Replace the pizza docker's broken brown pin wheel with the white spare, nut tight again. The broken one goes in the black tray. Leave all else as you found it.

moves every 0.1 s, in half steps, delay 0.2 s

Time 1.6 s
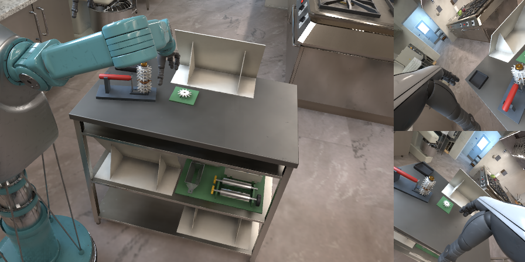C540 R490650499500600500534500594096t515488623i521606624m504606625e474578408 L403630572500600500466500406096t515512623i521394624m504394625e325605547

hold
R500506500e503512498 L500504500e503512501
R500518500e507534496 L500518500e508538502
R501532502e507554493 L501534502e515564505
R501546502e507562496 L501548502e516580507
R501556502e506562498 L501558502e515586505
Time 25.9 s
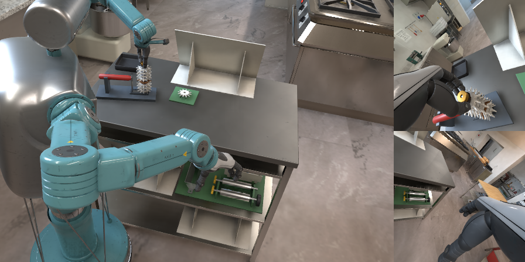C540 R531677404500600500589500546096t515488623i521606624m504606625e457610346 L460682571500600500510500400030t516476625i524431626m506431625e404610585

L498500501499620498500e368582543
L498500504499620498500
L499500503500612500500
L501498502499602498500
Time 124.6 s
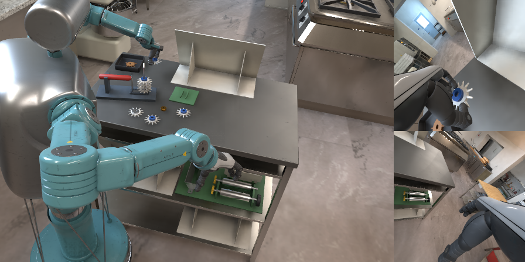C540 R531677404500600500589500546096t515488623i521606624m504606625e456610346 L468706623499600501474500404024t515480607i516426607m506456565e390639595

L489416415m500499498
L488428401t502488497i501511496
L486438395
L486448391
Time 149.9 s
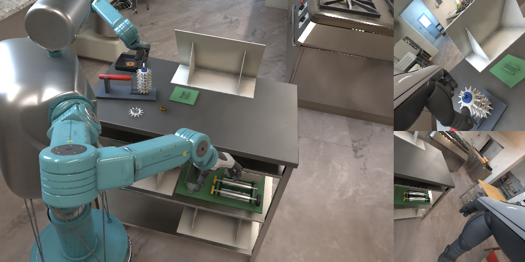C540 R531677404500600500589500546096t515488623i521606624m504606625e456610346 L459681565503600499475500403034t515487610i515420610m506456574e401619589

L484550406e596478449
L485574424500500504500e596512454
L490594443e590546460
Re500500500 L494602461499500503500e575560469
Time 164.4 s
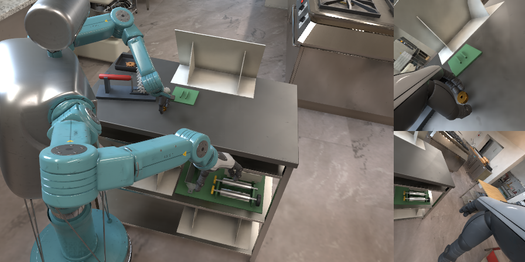C540 R531677404500600500589500546096t515488623i521606624m504606625e456610347 L485723545500600500475500403030t515476624i524432625m506431625e439639569

Lt500502500i500501500m500501500
Lt500496499i500505499m500505499
Lt500499500i500502500m500502500
Lt500496500i500502500m500503500
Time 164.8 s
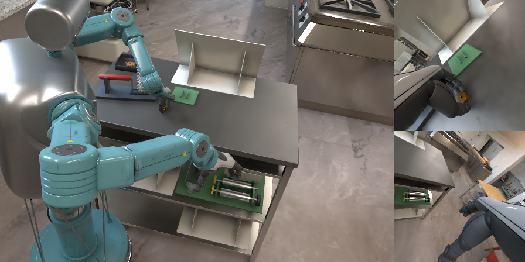C540 R531677404500600500589500546096t515488623i521606624m504606625e456610347 L485723545500600500475500403024t515474624i524435625m506434625e439639569

Lt500499500i499500500m500501500
Lt500494499i499503499m500503499
Lt501490498i499505499m500504498
Li500505499
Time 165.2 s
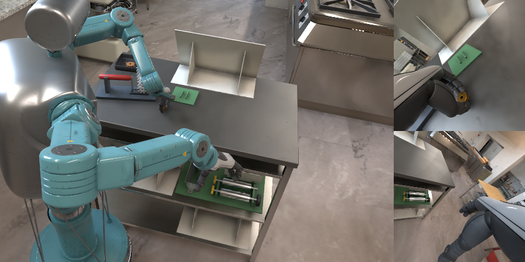C540 R531677404500600500589500546096t515488623i521606624m504606625e456610346 L485723545500600500475500403021t515472624i524436625m506436625e439639569

L500494500t501489497i500506498m500506498
L500486500
L500472500
L498456501t500493499i499504500m499505499e493468504
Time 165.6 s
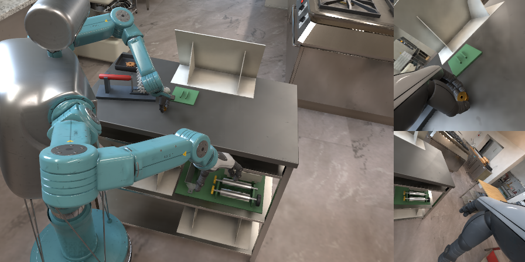C540 R531677404500600500589500546096t515488623i521606624m504606625e456610347 L485722545500600500475500403018t515471624i524438625m507437625e439638570

L498430504e485450510
L493408507t500493498e477440512
L486392516e462434522
Re499500498 L477386524t501491497m500504498e450434526
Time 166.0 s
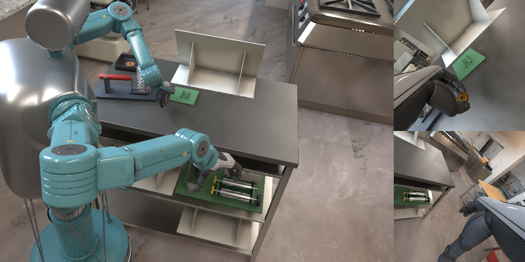C540 R531677404500600500589500546096t515488623i521606624m504606625e456610347 L484710545501600500475500403019t515472624i524438626m506438625e436629572

L469388536t501490497i499504498e438438529
L458396546t501489497i499505498m500505498e424446536
L448410556t501489497e411460542
L438424567e401470541
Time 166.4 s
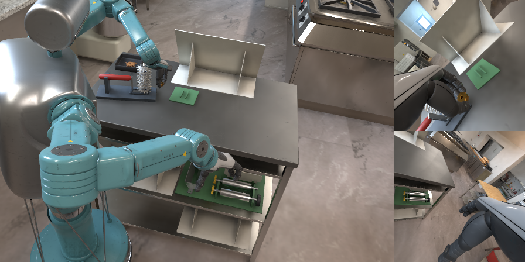C540 R531677404500600500589500546096t515488623i521606624m504606625e456610346 L479687551501600500475500403018t515471624i524438625m506437625e422616578

L437446568m500506498e401490541
L440468566e407506537
L454494550
L469510534
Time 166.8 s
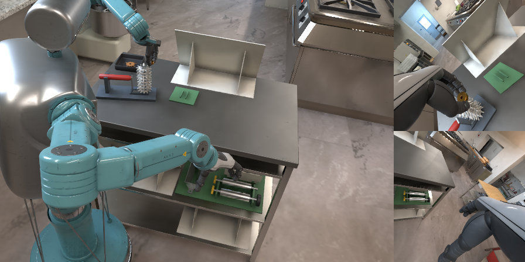C540 R531677404500600500589500546096t515488623i521606624m504606625e456610346 L466673565501600500475500403018t515471624i524438625m506437625e402613587

L485512517
Lt500493498i500503499m500504498
hold
hold
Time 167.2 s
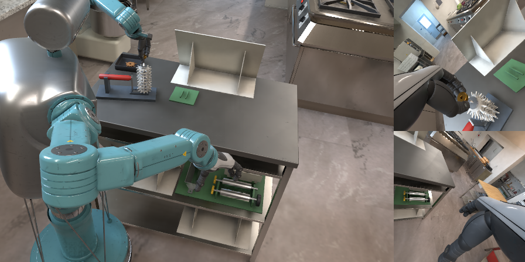C540 R531677404500600500589500546096t515488623i521606624m504606625e456610346 L460674571500600500475500403018t515471624i524438625m506437625e396616589

L503510501
L504520500
L504522500
L502518499
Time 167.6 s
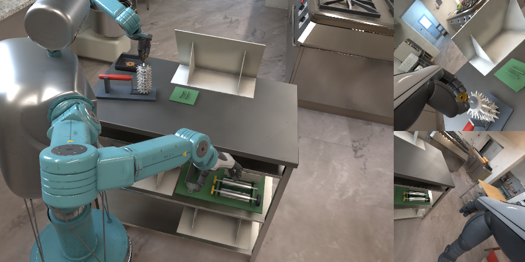C540 R531677404500600500589500546096t515488623i521606624m504606625e456610346 L461675571500600500475500403019t515471624i524438625m506437625e396617589

L500514500
L498510501
L498508501
L500506500
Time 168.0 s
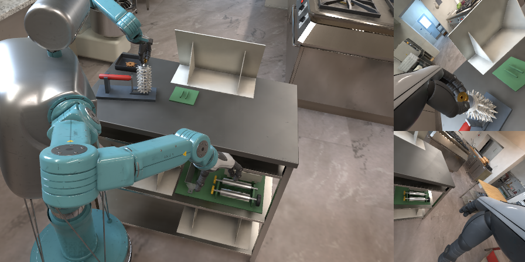C540 R531677404500600500589500546096t515488623i521606624m504606625e456610346 L461679571500600500475500403019t515471624i524438625m506437625e397618590

L500504500
hold
hold
hold
